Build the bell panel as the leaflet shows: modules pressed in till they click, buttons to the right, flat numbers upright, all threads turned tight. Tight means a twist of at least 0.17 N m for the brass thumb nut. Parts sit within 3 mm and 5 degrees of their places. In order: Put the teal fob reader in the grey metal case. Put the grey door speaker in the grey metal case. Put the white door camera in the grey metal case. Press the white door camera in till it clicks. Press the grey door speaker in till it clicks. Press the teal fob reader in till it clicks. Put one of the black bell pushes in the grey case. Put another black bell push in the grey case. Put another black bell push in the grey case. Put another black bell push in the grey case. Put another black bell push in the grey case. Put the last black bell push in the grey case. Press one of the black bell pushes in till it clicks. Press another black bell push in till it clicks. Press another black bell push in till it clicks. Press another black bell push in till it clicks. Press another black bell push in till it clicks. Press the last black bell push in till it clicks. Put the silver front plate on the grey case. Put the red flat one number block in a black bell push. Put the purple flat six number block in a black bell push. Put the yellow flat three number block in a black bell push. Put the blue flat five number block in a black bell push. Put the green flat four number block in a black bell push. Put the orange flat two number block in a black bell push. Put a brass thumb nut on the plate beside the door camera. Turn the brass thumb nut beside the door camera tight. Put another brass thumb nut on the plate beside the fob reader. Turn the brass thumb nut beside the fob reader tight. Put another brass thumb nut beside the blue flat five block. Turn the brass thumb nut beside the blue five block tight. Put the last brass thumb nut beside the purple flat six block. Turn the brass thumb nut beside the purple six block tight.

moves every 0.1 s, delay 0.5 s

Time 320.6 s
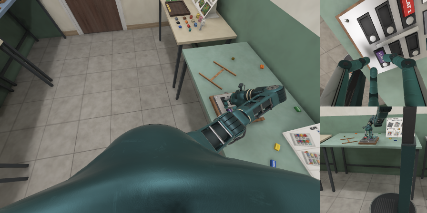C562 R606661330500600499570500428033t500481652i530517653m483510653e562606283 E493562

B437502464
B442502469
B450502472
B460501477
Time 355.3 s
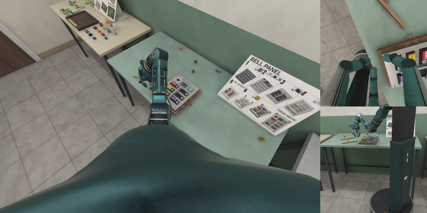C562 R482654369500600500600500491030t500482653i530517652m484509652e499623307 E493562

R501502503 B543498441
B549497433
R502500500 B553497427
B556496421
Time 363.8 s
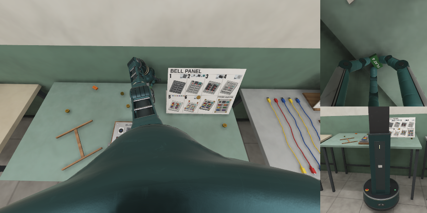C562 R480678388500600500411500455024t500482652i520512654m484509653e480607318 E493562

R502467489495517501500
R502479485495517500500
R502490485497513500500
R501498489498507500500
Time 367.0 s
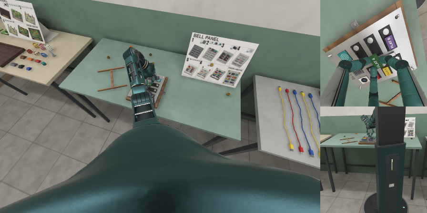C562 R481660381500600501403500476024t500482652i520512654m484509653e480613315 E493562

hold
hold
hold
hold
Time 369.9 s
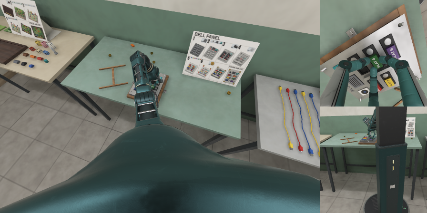C562 R486668382497600498402497480024t500482652i520512654m484509653e484613315 E493562

hold
R499502500
Rt500500499i497498500m501499500
R500502500i496497500
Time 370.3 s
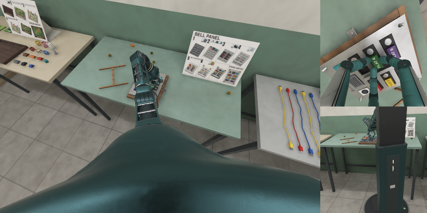C562 R486667382497600499402497480024t500482653i521512652m484509651e484613315 E493562

Rt500501499i493496500m502499501
Ri490494498m503498500
Rt500502500i488493496
R500502499i486492493
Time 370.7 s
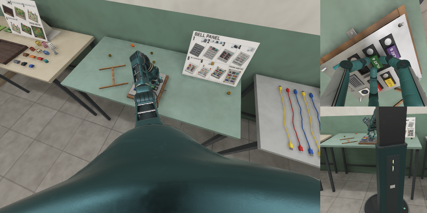C562 R486668382497600498402497480024t500482653i521512652m484509652e484613315 E493562

hold
Rt500501500i497498497m500500499
Rt500498500i509505499m498501498
Rt500496500i510506499m497502498
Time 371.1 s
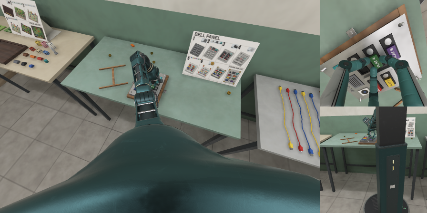C562 R486668382497600498402497480024t500482652i521512655m484509653e484613315 E493562

Rt500494500i512507499m496502498
Rt500493501i506504501m499501501
Ri500500501m501500501
Rt500495503i497498503
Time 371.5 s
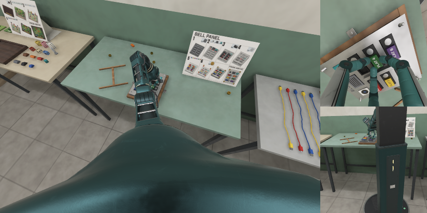C562 R486668382497600499402497480025t500482652i522513654m484509653e484613315 E493562

Rt500498504i494497503m502499501
Rt500500504i496497502
Rt500502503i499499500
Rt500503501i502501499
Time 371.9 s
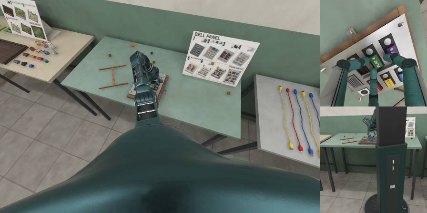C562 R486668382497600498402497480036t500479651i531518653m481511652e484613315 E493562

Rt500503498
Rt500502495i502501499
Rt500498495
Rt500496495
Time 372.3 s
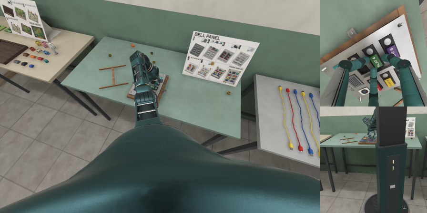C562 R486667382498600499402497480031t500480654i527515656m482510653e484613315 E493562

Rt500497500m499501500
Rt500500502m498501500
Rt500501503m497502500
R500500500t500501502m496502501
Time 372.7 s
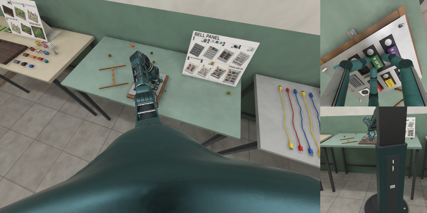C562 R486668382498600498402497480030t500482652i529517655m483510653e484613315 E493562

R499499501t500501502m496502502
R499497501t500501502m500500501
R500493501t500502502m502499500
R500490500t500501501
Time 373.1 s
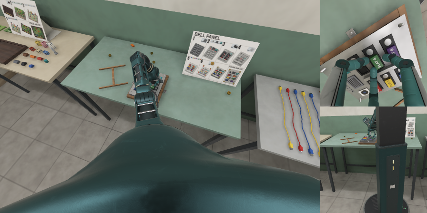C562 R486668381497600498402497480032t500479651i529517655m483510652e484613315 E493562

R500488500t500500499m502499499
R500490500i501500499
R500494500
Ri501501498
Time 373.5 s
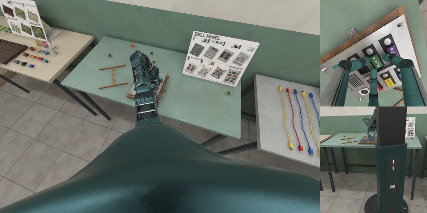C562 R486667382497600498402497480034t500480653i529517655m480511653e484613315 E493562

hold
hold
Rt500513499i489494501m510494500
Ri492495503
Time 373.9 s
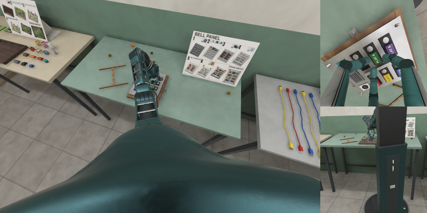C562 R486663382497600498402497480032t500481653i529517654m483510652e484612315 E493562

Ri492495502m510494499
Ri489494499
Ri487493497
Ri487492496
Ri491495497
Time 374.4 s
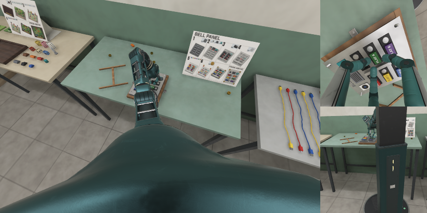C562 R486663381497600498402497480022t500488653i526515654m487508653e484612315 E493562

hold
Rt500501499i497498499
hold
hold
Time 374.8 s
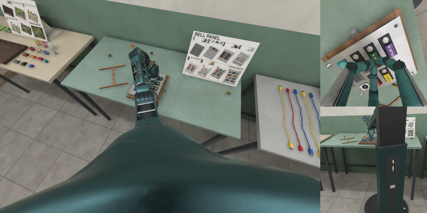C562 R486663381497600498402497480004t500493652i513507653m492504653e484612315 E493562

R502498505
R503497509501500499500
R504496512501500498500
R503497511501500498500
R502501507501500498500
R501507503
